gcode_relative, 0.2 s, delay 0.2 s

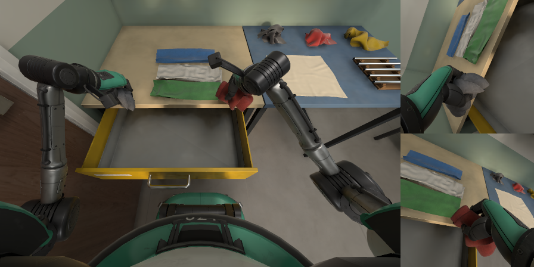R 504 -98 844, 8 21 -97, 96 -27 2, 8, tips 17 38 122, 21 61 125, 4 62 125, -13 59 122, -28 60 110. L 494 278 835, 11 25 -96, -89 46 2, 10, tips 15 -36 123, 21 -62 125, 4 -61 125, -13 -59 122, -28 -60 110. Base. Head 0 50. Camera 163 0 1201, 47 0 -88, 0 -100 0

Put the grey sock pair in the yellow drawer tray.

T1 G91 G1 X-19.4 Y4.6 Z-14.3 A-0.3 B1.1 C1.2 S0.0
T2 G91 G1 X-20.0 Y2.4 Z-14.6 A-0.9 B1.2 C3.1 S0.0
T2 M100 (little) 0.0 1.1 0.0
